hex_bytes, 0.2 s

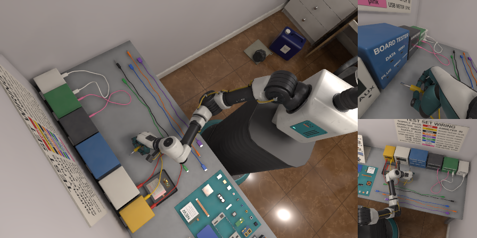R 2 1071 181, -32 91 -28, -65 0 76, 2, tips 19 34 106, 19 57 109, 6 46 62, -10 44 56, -22 42 51. Base. Camera 1118, 18 94 30, 98 -18 0

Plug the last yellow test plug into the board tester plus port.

8C78128E77987F98A5FFF800800800800800800800800800800800800800800800800800800
